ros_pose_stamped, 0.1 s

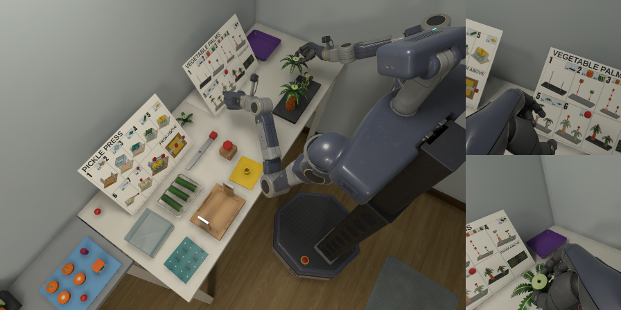R 575 -224 202, 45 62 -64, 81 -59 0, 15, tips 15 26 124, 15 68 125, 7 45 63, -11 42 56, -22 42 51. L 619 116 181, 59 -51 -62, -65 -76 0, 25, tips 15 -19 124, 15 -75 125, 6 -43 75, -10 -40 66, -22 -39 60. Base. Camera -77 639 1170, 40 -28 -87, -63 -78 -3
right_pose: {position: {x: 0.5748, y: -0.2242, z: 0.2016}, orientation: {x: -0.806, y: -0.411, z: -0.379, w: 0.193}}
right_gripper: {position: 0.0155}
right_thumb: {thumb_x: 0.0150, thumb_y: 0.0260, thumb_z: 0.1243}
right_index: {index_x: 0.0153, index_y: 0.0684, index_z: 0.1247}
right_middle: {middle_x: 0.0067, middle_y: 0.0446, middle_z: 0.0629}
right_ring: {ring_x: -0.0105, ring_y: 0.0422, ring_z: 0.0560}
right_little: {little_x: -0.0220, little_y: 0.0415, little_z: 0.0514}
left_pose: {position: {x: 0.6194, y: 0.1159, z: 0.1809}, orientation: {x: 0.845, y: -0.314, z: 0.405, w: 0.153}}
left_gripper: {position: 0.0251}
left_thumb: {thumb_x: 0.0152, thumb_y: -0.0192, thumb_z: 0.1243}
left_index: {index_x: 0.0153, index_y: -0.0752, index_z: 0.1253}
left_middle: {middle_x: 0.0063, middle_y: -0.0434, middle_z: 0.0745}
left_ring: {ring_x: -0.0099, ring_y: -0.0404, ring_z: 0.0662}
left_little: {little_x: -0.0215, little_y: -0.0393, little_z: 0.0597}
base: {forward: 0.0000, left: 0.0000, turn_left: 0.000}

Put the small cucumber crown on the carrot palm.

right_pose: {position: {x: 0.5423, y: -0.2567, z: 0.1985}, orientation: {x: -0.838, y: -0.356, z: -0.380, w: 0.162}}
right_gripper: {position: 0.0003}
right_thumb: {thumb_x: 0.0162, thumb_y: 0.0332, thumb_z: 0.1225}
right_index: {index_x: 0.0161, index_y: 0.0616, index_z: 0.1233}
right_middle: {middle_x: 0.0067, middle_y: 0.0446, middle_z: 0.0628}
right_ring: {ring_x: -0.0107, ring_y: 0.0424, ring_z: 0.0557}
right_little: {little_x: -0.0213, little_y: 0.0406, little_z: 0.0522}
left_pose: {position: {x: 0.6434, y: 0.1576, z: 0.1626}, orientation: {x: 0.863, y: -0.247, z: 0.423, w: 0.120}}
left_thumb: {thumb_x: 0.0153, thumb_y: -0.0189, thumb_z: 0.1243}
left_middle: {middle_x: 0.0062, middle_y: -0.0435, middle_z: 0.0749}
left_ring: {ring_x: -0.0097, ring_y: -0.0404, ring_z: 0.0667}
left_little: {little_x: -0.0205, little_y: -0.0393, little_z: 0.0594}
